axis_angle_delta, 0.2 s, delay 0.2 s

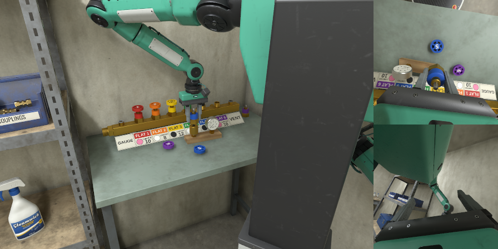R 158 25 331, -13 79 60, 90 -16 41, 110. L 297 456 138, 0 0 -100, -76 65 0, 38. Base. Camera -581 -15 609, 77 45 -45, 49 -87 -2

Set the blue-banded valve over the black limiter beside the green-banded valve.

right position: 0.0 0.0 0.0
left position: 8.9 2.6 3.2; rotation: 0.02 0.00 1.00 13.1; gripper: 2.8
base: 0.0 0.0 0.0
